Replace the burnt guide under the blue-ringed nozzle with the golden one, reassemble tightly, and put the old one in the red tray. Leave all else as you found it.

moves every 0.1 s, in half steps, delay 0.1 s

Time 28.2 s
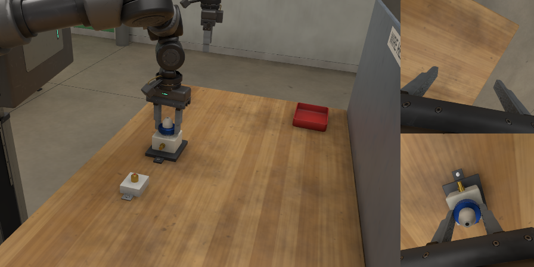C528 R485627493499600500402500519047e474528441 L514592584500600500512500599110e464509617

R502498499500384500500
R502498499502386499500
R502498499502386499500e490472513
R502498499500386500500
R502496499500386500500
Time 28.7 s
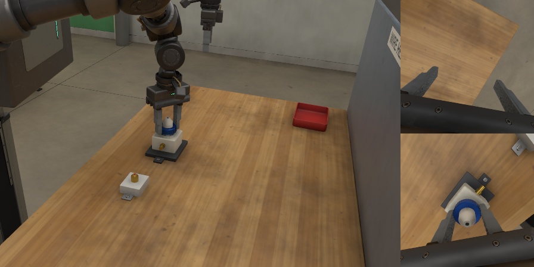C528 R485627493500600500432500427047e472521444 L514592584500600500512500599110e464509617

R502496499502386499500
R502496499502386499500e496488505
R502496499500386500500
R502496499500384500500e500500497
R503496500502384499500
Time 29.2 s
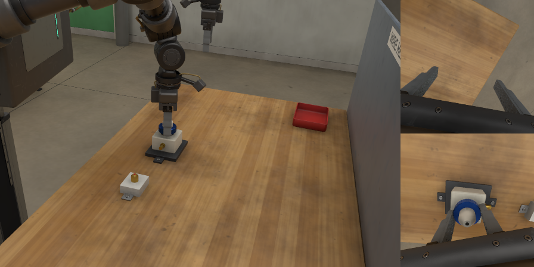C528 R485627493500600500525500403047e471518446 L514592584500600500512500599110e464508617

R503496500500386500500e500500497
R503496500500386500500
R503496500501386502500e501500494
R501494502501384502500
R501494502501384502500e498494497
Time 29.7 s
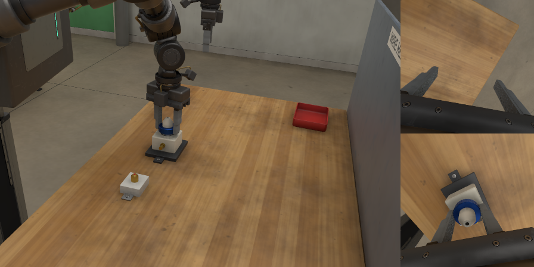C528 R485627493500600500595500468047e471518446 L514592584500600500512500599110e464508617

R501494502501386502500e499498496
R501494502501386502500e501502494
R501494502501386502500e500500497
R500494500501386502500e500498497
R500494500500410500500e502504493
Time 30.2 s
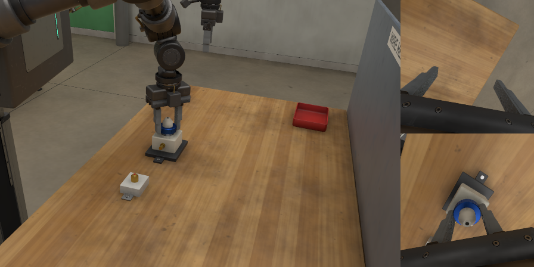C528 R485626493500600500578500563047e471518446 L514592583500600500512500599110e464508617

R500494500500452500500
hold
R500494500500498500500
hold
R500494500500500500510
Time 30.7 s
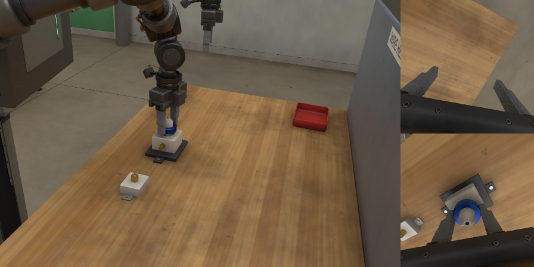C528 R485626493500600500555500584047e471519445 L514592584500600500512500599110e464508617

hold
hold
hold
R497502500498506501500
R500502500500544500500
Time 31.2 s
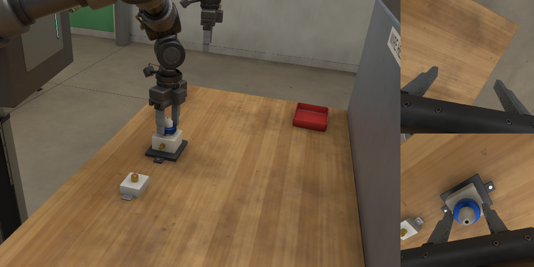C528 R485626493500600500556500583057e471518445 L514592584500600500512500599110e464509617

R500500500500586500500
R499500498500608500500
R499500498500614500500
R500500500500614500500
R500500500500614500500
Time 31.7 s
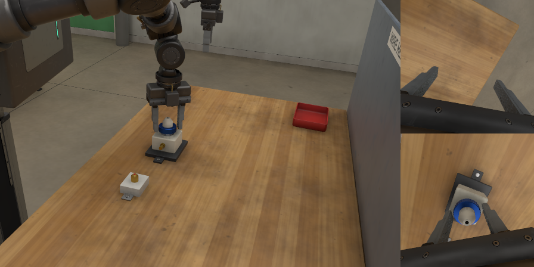C528 R485626493500600500599500510057e473524441 L514592583500600500512500599110e464509617

R500500500500614500500
R499502498500614500500e506522491
R499500498500614500500
R500500500500614500500
R500500500500614500500
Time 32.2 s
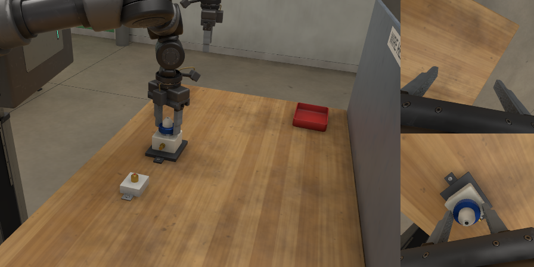C528 R485626493500600500562500422057e475531438 L514592584500600500512500599110e464509617

R500502500500614500500e504516495
R500500500500614500500e500498503
R500500500500614500500
R498500501500614500500e500498503
R497500500498614501500e500498503
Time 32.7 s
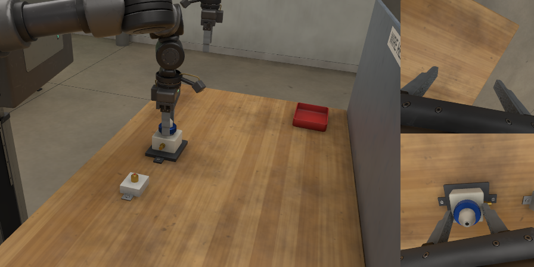C528 R485626493500600501468501405057e476533438 L514592584500600500512500599110e464509617

R499500498498614501500
R500500500500614500500e500500500
R500502500500614500500
R500500500500614500500e500500500
R499500498500616500500e500498503
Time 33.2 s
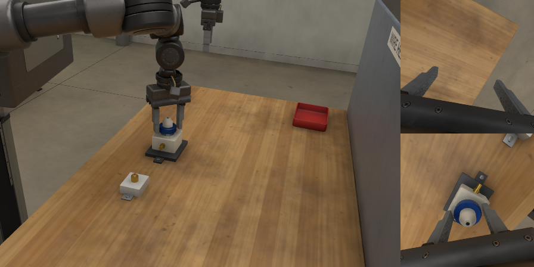C528 R485626493500600500403500476057e476534438 L514592584500600500512500599110e464509617

R500498497500614500500
R499500498500614500500e500500503
R500502500500606500500e498492504
R500500500500570500500
R498500501500530500500
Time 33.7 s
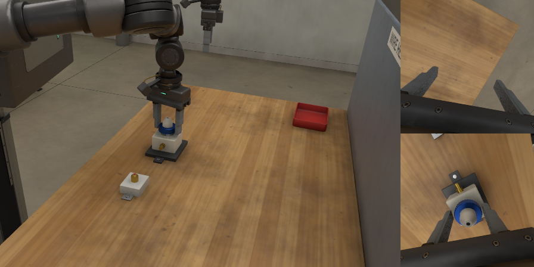C528 R485626493500600500420500560057e476533438 L514592584500600500512500599110e464509617

hold
R500500500500500500460
R500500500500498500460
R500500500500498500460
R500500500500500500460
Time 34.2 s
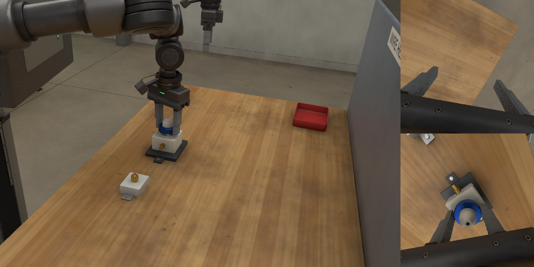C528 R485626493500600500421500562048e476533438 L514592584500600500512500599110e464509617

R500500497500500500490
R500500497500500500490
R500500497500492500490
R500498497500456500500
R500498497500414500500
R500498497500390500500e494474512
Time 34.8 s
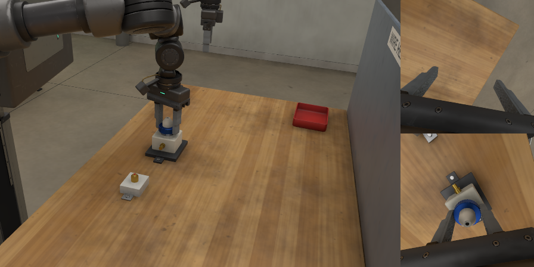C528 R485626493500600500411500546047e475532438 L514592584500600500512500599110e464509617

R500498497500384500500
R500498497500384500500
R500498497500384500500
R500498497500386500500e490468517
R500498497500384500500
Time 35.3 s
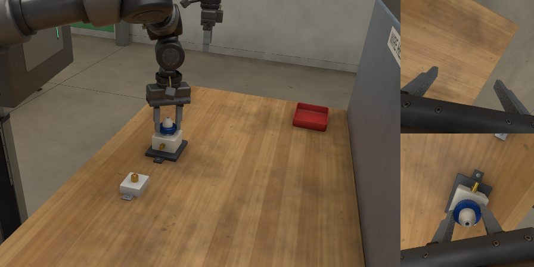C528 R485626493500600500413500450047e474525441 L514592584500600500512500599110e464508617

R500496497499386498500
R500496497499384498500
R500496497500386500500
R500496497500386500500e489472518
R500496497500386500500e491480512
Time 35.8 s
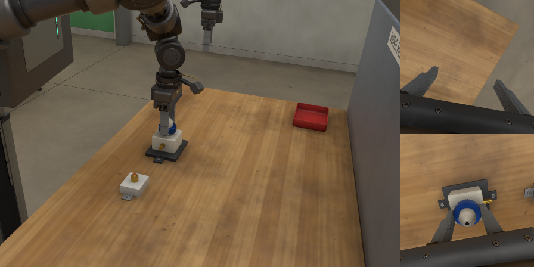C528 R485626493499600500495500400047e471519445 L514592584500600500512500599110e464508617

R500496497500384500500e495488504
R500496497500384500500
R500496497502386499500e499496498
R500496497502386499500e499498496
R500496497500386500500e502504493
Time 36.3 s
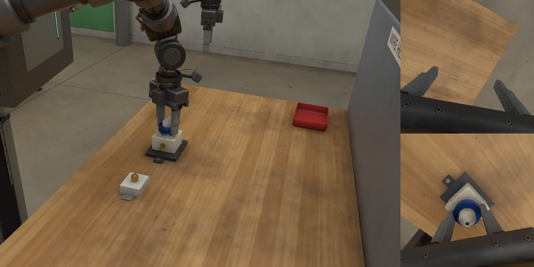C528 R485626493500600500581500441047e471518446 L514592584500600500512500599110e464509617

R500494497500384500500
R500494497500386500500e499498498
R500494497500386500500
R500494497500386500500e500500497
R500494497500386500500
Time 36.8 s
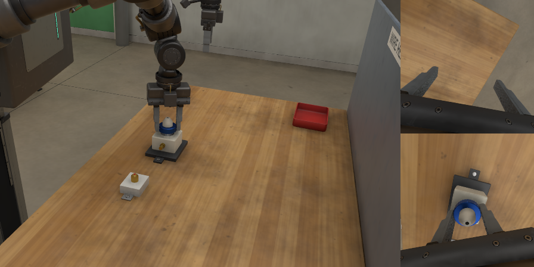C528 R485626493500600500593500537047e471517446 L514592584500600500512500599110e464509617

R500494497500394500500e498494501
R500494497499430498500
R500494497499470498500
hold
hold
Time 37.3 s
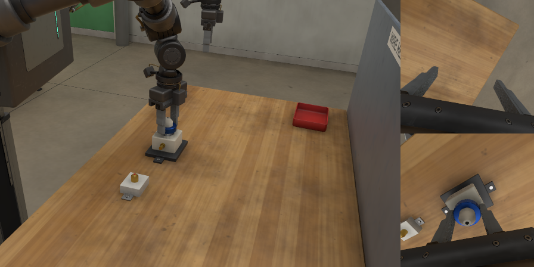C528 R485626493500600500554500584047e470517446 L514592584500600500512500599110e464508617

R499494498500502500510
hold
hold
hold
R500500500500508500500
R501502502500544500500
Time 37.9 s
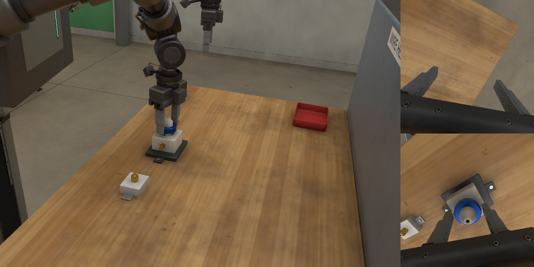C528 R485625493500600500555500583057e470516446 L514592583500600500512500599110e464508617

R500502500500586500500
R500500500500610500500
R499500498500614500500
R499500498500612500500
R500500500500614500500
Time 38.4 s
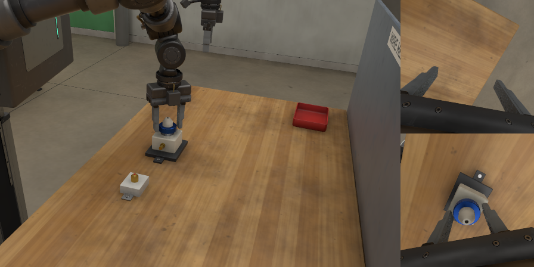C528 R485625493500600500598500520057e473523442 L514592583500600500512500599110e464508617

R500500500500614500500
R500500500500614500500
R500502500499612498500
R500500500499614498500e505520496
R498500501500614500500
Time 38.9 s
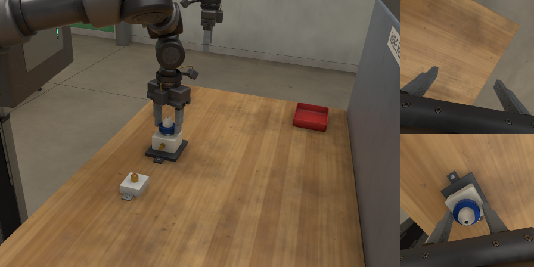C528 R485626493500600500570500429057e475529439 L514592583500600500512500599110e464508618

R500500500500616500500
R500500500500614500500
R499500498500612500500e500502500
R499502498500614500500
R498500501500614500500e500498503
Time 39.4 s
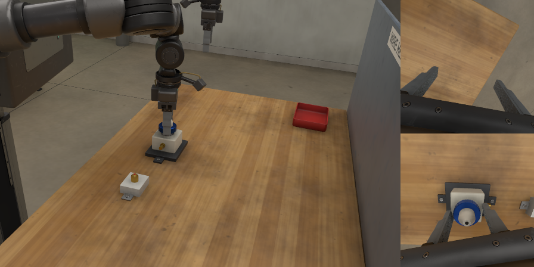C528 R485626493500600500477500403057e476533438 L514592583500600500512500599110e464509617

R498500501500614500500e500496503
R500500500500614500500
R500502500500614500500e498492501
R500500500500614500500
R500498500500614500500e500500500
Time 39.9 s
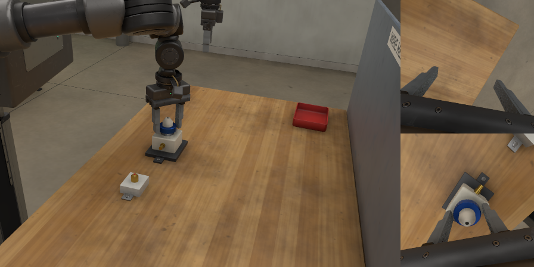C528 R485626493500600500406500466057e475532438 L514592583500600500512500599110e464509617

R498500501500614500500e500498500
R499500498500614500500
R499500498500608500500e500502497
R500500500500570500500
R500500500
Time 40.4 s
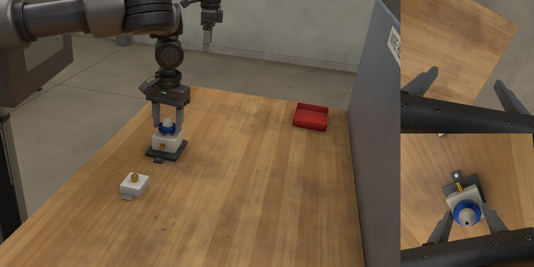C528 R485626493500600500418500557057e476533438 L514592584500600500512500599110e464509617

hold
R500500500501500502460
R500500500501500502460
R500500500500500500460
R499500498500500500460
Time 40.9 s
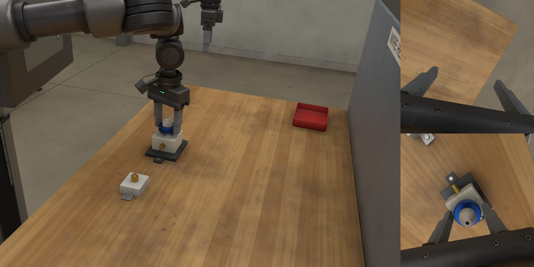C528 R485626493500600500422500562048e476533438 L514592584500600500512500599110e464509617

R499500498500492500490
R499500498499456498490e496482505
R499498498500414500490
R499498498500390500500
R499498498500386500500
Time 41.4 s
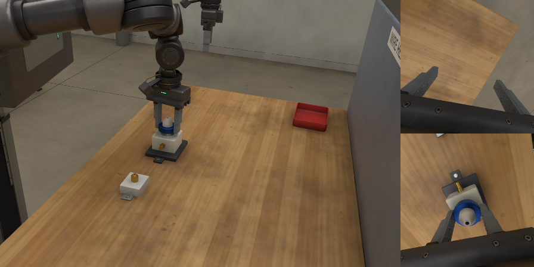C528 R485626493500600500404500528048e475530439 L514592584500600500512500599110e464509617

R499498498500386500500e492472513
R499498498500386500500
R499498498500386500500
R499498498500386500500
R499498498500384500500e491470514
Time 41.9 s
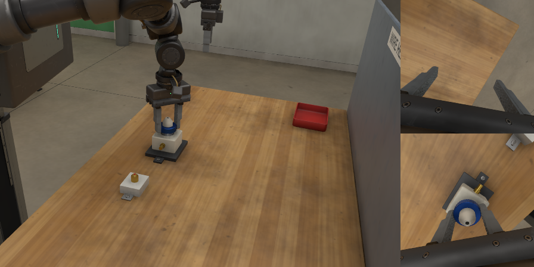C528 R485626493500600500424500435048e473524442 L514592584500600500512500599110e464509617

R499498498500384500500
R499496498500386500500
R499496498500386500500e489474516
R499496498500386500500
R499496498500386500500e495490504
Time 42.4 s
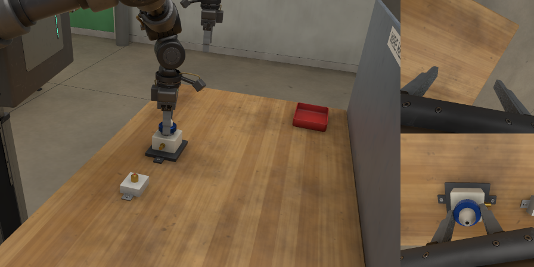C528 R485626493500600500515500401048e471517446 L514592584500600500512500599110e464508617

R499496498500384500500
R499496498501386502500e501500494
R499496498500386500500
R499496498500386500500e501500494
R499496498500386500500
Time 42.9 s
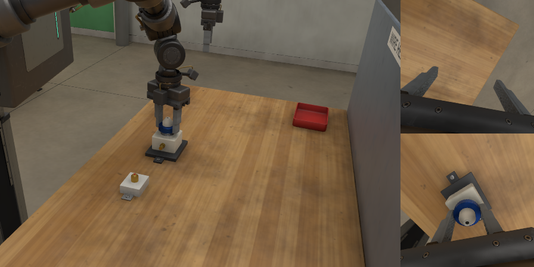C528 R485626493500600500591500460048e470517446 L514592584500600500512500599110e464508617

R499496498501388502500e502504493
R499494498500386500500
R499494498500386500500e500500497
R499494498500386500500
R499494498500392500500
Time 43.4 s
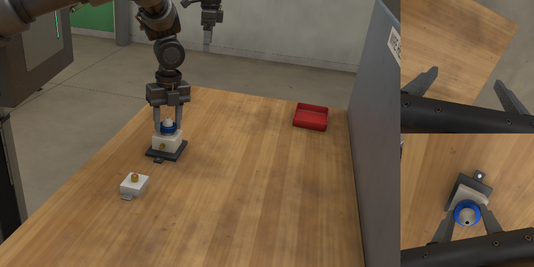C528 R485626493500600500584500555048e470517446 L514592584500600500512500599110e464508617

R499494498500430500500
hold
hold
R499494498500500500500
hold
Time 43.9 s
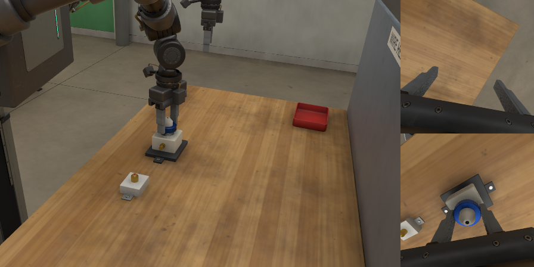C528 R485626493500600500555500584048e470515447 L514592584500600500512500599110e464508617

R499494498500500500510
R499494498500500500509
hold
hold
hold
hold
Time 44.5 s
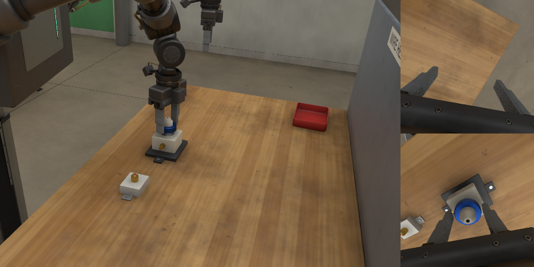C528 R485625493500600500555500584057e469515447 L514592583500600500512500599110e464508617

R501502502500524500500
R500502500500566500500
R500500500500600500500
R500500500500612500500
R502500499500614500500
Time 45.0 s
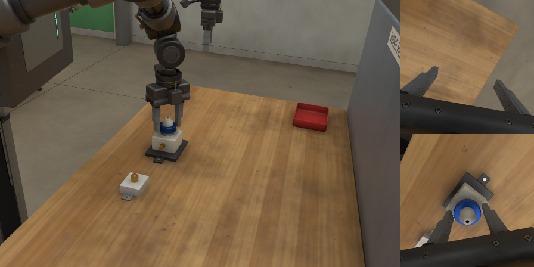C528 R485625493500600500592500539057e471519444 L514592583500600500512500599110e464508617

R499502498500614500500
R499500498500614500500
R500500500500614500500
R500500500500614500500
R498500501500614500500
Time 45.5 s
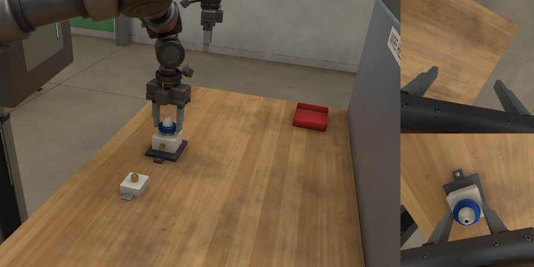C528 R485625493500600500582500443057e474526440 L514592584500600500512500599110e464508618

R500500500500614500500e506520491
R500500500500614500500
R499500498500614500500
R499502498500612500500
R499502498500612500500e502510496
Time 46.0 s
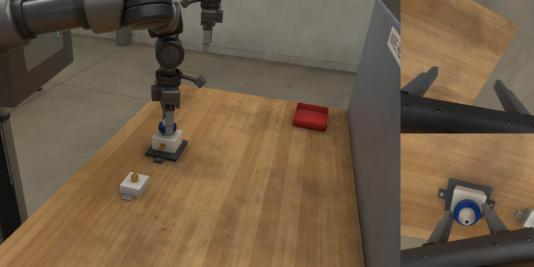C528 R485625493500600500497500400057e475532437 L514592584500600500512500599110e464508618

R500500500500614500500e500498503
R498500501498614501500
R498500501500616500500e500500503
R500500500500614500500e500500503
R500500500500614500500e498492501
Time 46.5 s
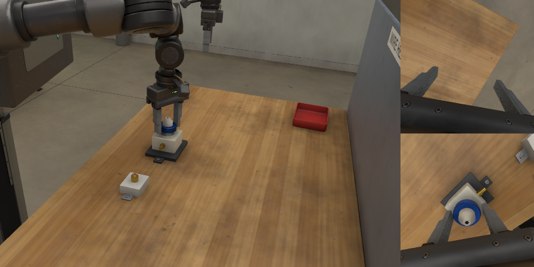C528 R485625493500600500414500448057e475532438 L514592584500600500512500599110e464509617

R500500500500614500500e500496503
R499500498500614500500
R498500501500614500500e500500500
R499502498500614500500e498496501
R500500500500590500500
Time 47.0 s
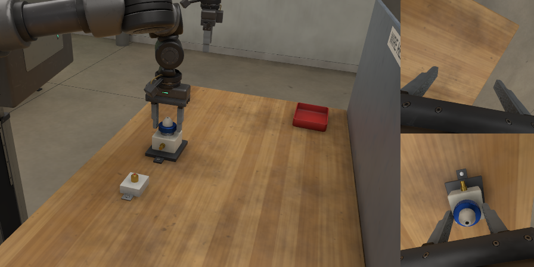C528 R485626493500600500410500544057e475532438 L514592583500600500512500599110e464509617

R500498500500548500500
hold
hold
R500500500500500500460
R500500500500500500460
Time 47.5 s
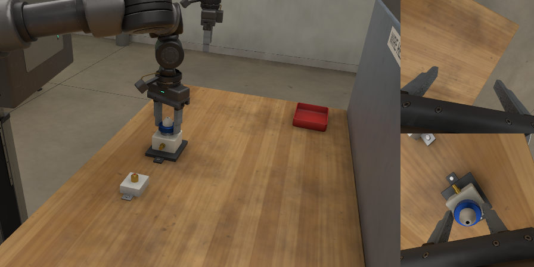C528 R485625493500600500422500562057e476533438 L514592584500600500512500599110e464509617

R498500501500500500460
R499500498500500500490
R499500498500476500490
R499500498500432500490
R499500498500400500500e495474506
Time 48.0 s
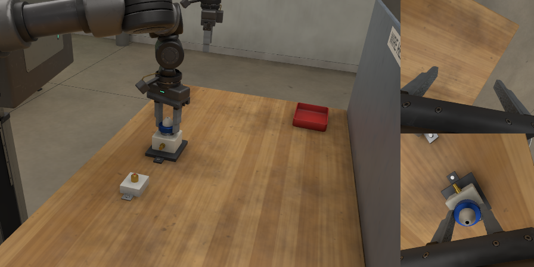C528 R485625493500600500411500545048e475532438 L514592584500600500512500599110e464509617

R499500498500388500500
R499500498500386500500
R499498498500386500500
R499498498500386500500e492474513
R499498498500386500500
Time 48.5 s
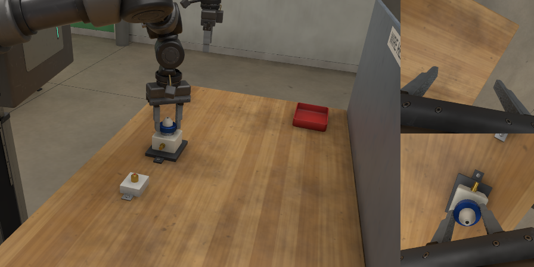C528 R485625493500600500413500450048e474526440 L514592584500600500512500599110e464508617

R499498498500386500500
R499498498500386500500e491474514
R499498498500386500500
R499498498500384500500
R499498498500384500500e489472518
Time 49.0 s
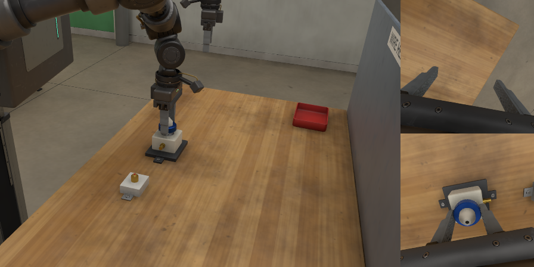C528 R485625493500600500495500400048e472520444 L514592584500600500512500599110e464508617

R499498498500386500500e491478514
R499498498500386500500e496492505
R499496498500386500500
R499496498500386500500e500500500
R499496498500384500500
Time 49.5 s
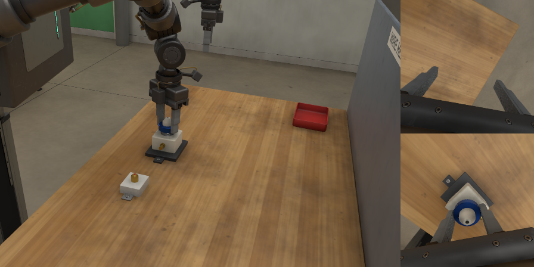C528 R485625493500600500582500442048e470517446 L514592584500600500512500599110e464508617

R499496498500386500500e502504496
R499496498500388500500
R499496498500386500500e500500497
R499496498500386500500
R499496498500386500500e500500497
